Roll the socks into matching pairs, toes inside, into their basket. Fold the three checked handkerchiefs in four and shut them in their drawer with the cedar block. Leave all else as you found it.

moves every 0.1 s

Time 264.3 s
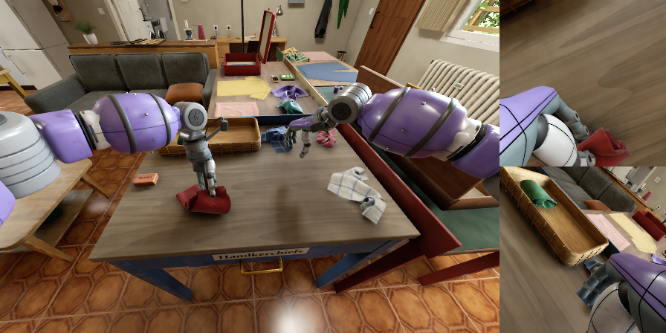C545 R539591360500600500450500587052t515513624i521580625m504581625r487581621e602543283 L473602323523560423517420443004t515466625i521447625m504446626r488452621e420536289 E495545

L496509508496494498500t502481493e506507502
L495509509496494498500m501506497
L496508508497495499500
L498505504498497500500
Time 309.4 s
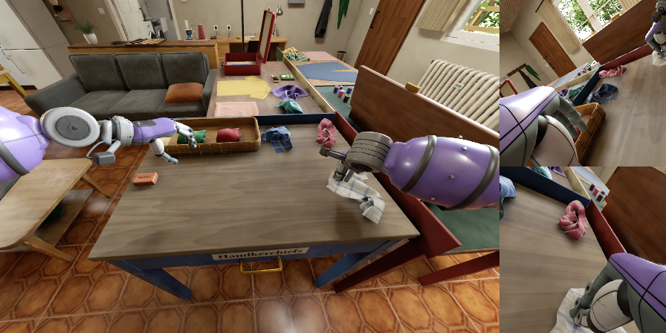C545 R575606343502600503553497585000t514544624i523548625m504546625r487547622e614547267 L453578341524594524434535434052t515487624i521420625m504420625r488419621e384527254 E495545

R500494500t501499500
hold
Rt501501499i500498499m500501500
Rt501502499
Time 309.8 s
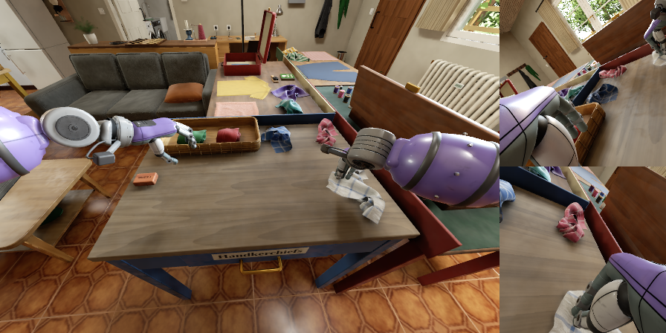C545 R575604343502600503553497585000t514542624i521551626m504550625r487551622e615546267 L453578341524594524434535434052t515487624i521420625m504420625r488419621e384527254 E495545

Rt501503499i500498499
Rt501504499m500499500
Ri500497499
hold
Rt501502499i500498499
Rm500500499
hold
Rt501503498
Rt501503499m500499500
R500500501500501500500t501496500i500504501m500506501r500506501
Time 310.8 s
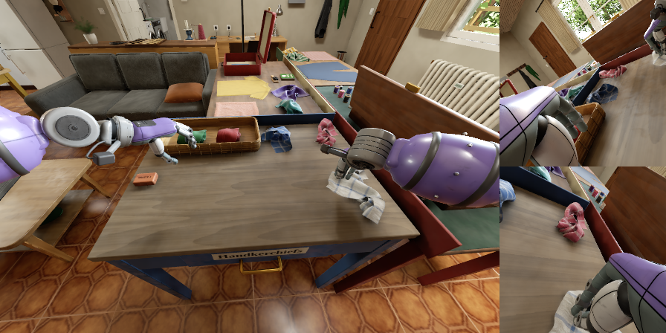C545 R575604343502600503553497585000t514543623i522551625m504550625r487551622e615546267 L453578341524594524434535434052t515487624i521420625m504420625r488419621e384527254 E495545

R500501502499502501500t500481502i501517502m500517502r500519501
R501502503499502501500t500471501i501525501m499529502r500524501
R501502502499502501500t500474500i500523499m500520499r500524499
R501502502499502501500i499516498m500515498r500514499
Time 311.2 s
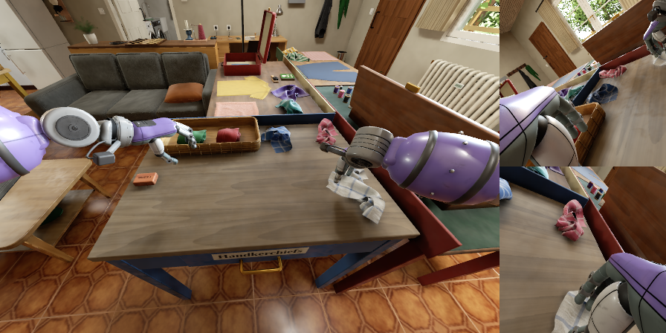C545 R575605343501600501555499583040t514519625i522573627m503574627r487574623e614547268 L453578341524594524434535434052t515487624i521420625m504420625r488419621e384527254 E495545

R501502502499502500500
R500502502499502500500i499503500
R500502503499502501500t501500500
R501502503499502501500
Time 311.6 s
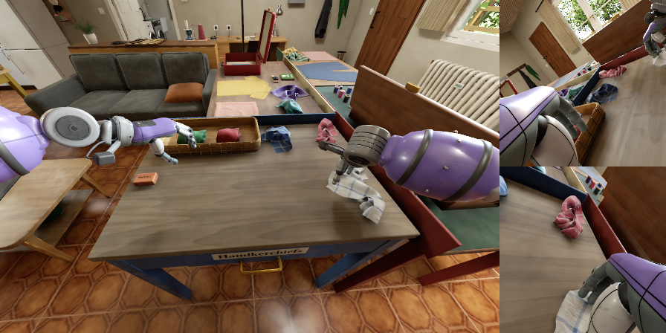C545 R575606344500600500558500582053t514513624i521581626m504580625r487580622e613547269 L453578341524594524434535434052t515487624i521420625m504420625r488419621e384527254 E495545

R501502502499502501500i500499500
R500502502499502501500
R501502502499502501500
R501502503499502500500
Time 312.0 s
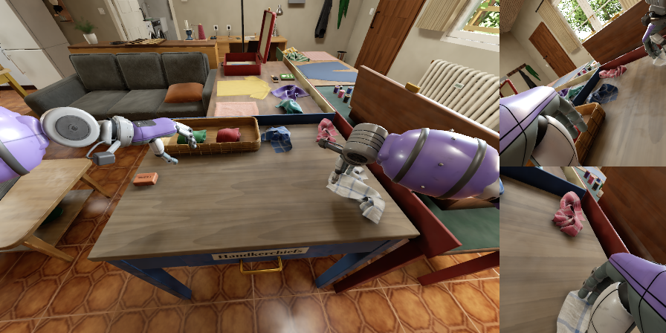C545 R576607345498600498560503580052t515513624i521580626m504580625r487580622e612548270 L453578341524594524434535434052t515487624i521420625m504420625r488419621e384527254 E495545

R501502503499502500500
R500503502
R500505500
R500507499e500500500
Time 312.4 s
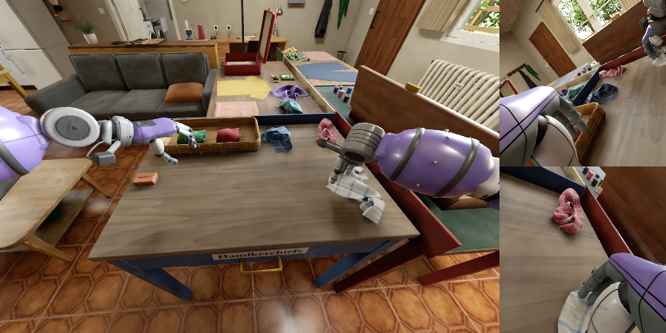C545 R576608346498600497562503579052t515513624i521580626m504580625r487580622e611549271 L453578341524594524434535434052t515487624i521420625m504420625r488419621e384527254 E495545

R500507500e500500500
R500507501e499500501
R500507500
R500506500
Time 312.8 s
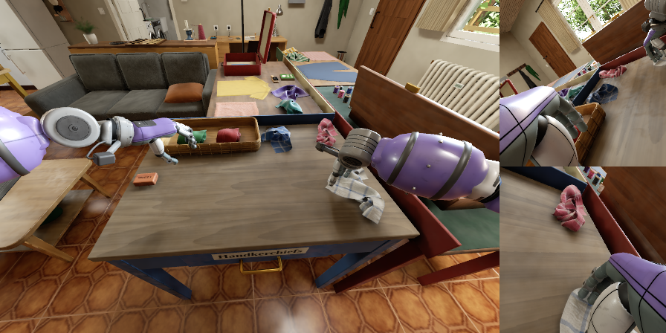C545 R576611346498600497562503579052t515513624i521580626m504580625r487580622e611549271 L453578341524594524434535434052t515487624i521420625m504420625r488419621e384527254 E495545

R500505499
R500504500
R500504500
R500505500m501500501
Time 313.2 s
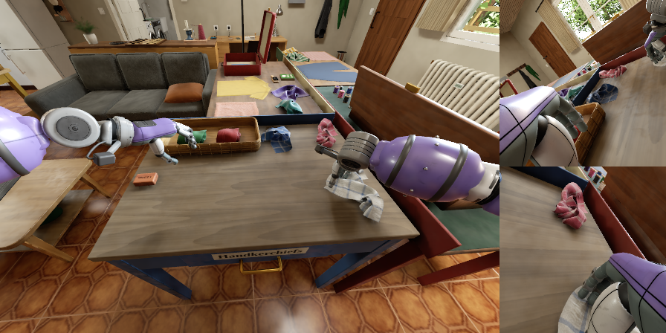C545 R576613346498600497562503579052t515513624i521580626m504580625r487580622e611550271 L453578341524594524434535434052t515487624i521420625m504420625r488419621e384527254 E495545

R500504500
hold
Ri500501500
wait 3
R500504500499500501500t500505500i500495500m500495500r500495500
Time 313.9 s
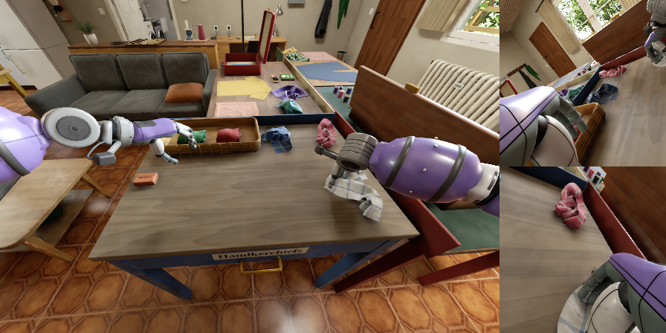C545 R576614346499600498562502579051t515513624i521580625m504580625r487580622e611550272 L453578341525594524434535434052t515487624i521420625m504420625r488419621e384527254 E495545

hold
Rt500505500i500495500r500495500
R499504499498500501500t500504500i500495500m500496500r500494500
Rt500504500i500495500m500496500r500494500
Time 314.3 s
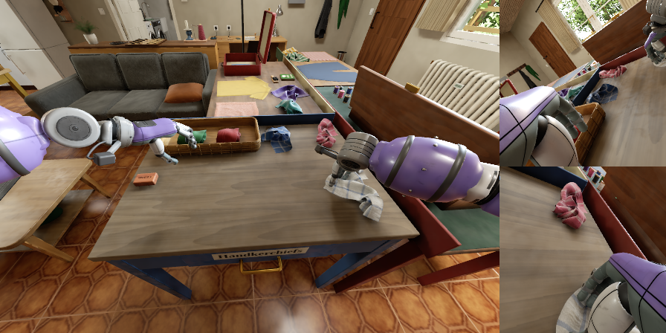C545 R576614347498600497562503578040t515519624i521575625m504574625r487573622e611550272 L453578341524594524434535434052t515487624i521420625m504420625r488419621e384527254 E495545

R499504499498499501500i500495500m500496500r500494500
Rt500504500i500495500m500496500r500494500
R500504499498500502500i500495500m500496500r500494500
Rt500504500i500495500m500496500r500494500
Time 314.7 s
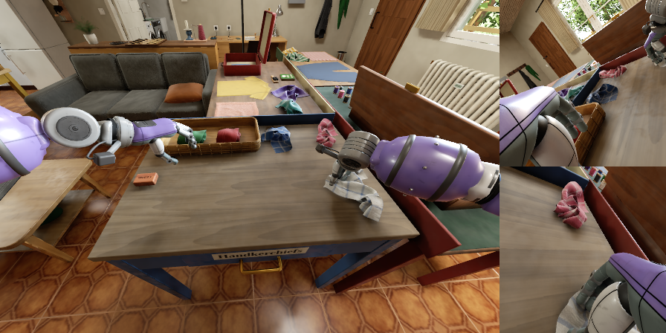C545 R576614347497600497562505579032t515523624i521570625m504569625r487566622e611550272 L453578341525594524434535434052t515487624i521420625m504420625r488419621e384527254 E495545

Rt500504500i500495500m500496500r500494500
Rt500504500i500495500m500496500r500494499
R500504499498500501500t500504500i500496500m500496500r500494499
Rt500504500i500496500m500496500r500494500
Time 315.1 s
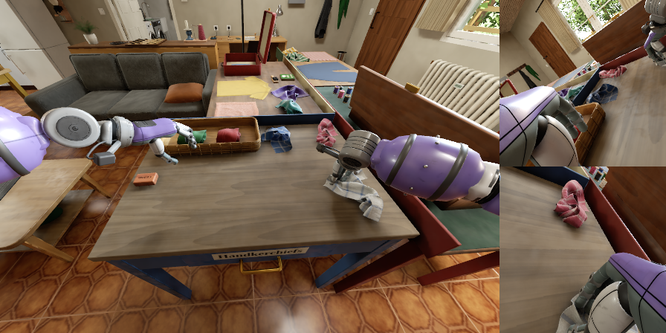C545 R576614347496600496562506578023t515527624i521565625m504565625r487560621e611550272 L453578341525594524434535434052t515487624i521420625m504420625r488419621e384527254 E495545

Rt500504500i500496500m500496500r500495500
Rt499504500i500496500m500496500r500495500
R499503499498500501500t499504500i500497501m500496501r500494500
Rt500505500i500497501m500497501r500495500
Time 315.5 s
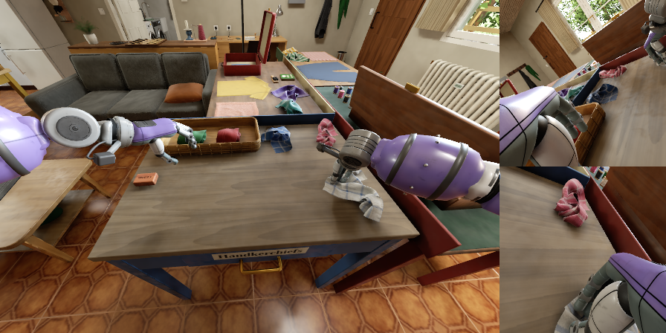C545 R576614347495600495562507578012t515532624i521559625m504559625r487553622e611550272 L453578341524594524434535434052t515487624i521420625m504420625r488419621e384527254 E495545

R500503500t500505500i500497500m500496500r500494500
Rt500505500i500495500m500495500
R500504499498500501500t500505500i500495500m500495500
R499503499t500505500m500496500r501498500
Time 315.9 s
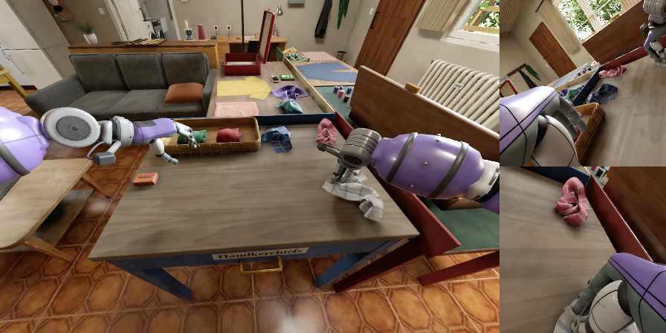C545 R576614347495600494562508578001t515537625i521553625m504554625r487548622e611550272 L453578341525594524434535434052t515487624i521420625m504420625r488419621e384527254 E495545

Rt500505500i500495500m500496500
Rt500506499i500495499m500496500
Rt500508499i500494499m500495500
Rt500503499m500495500
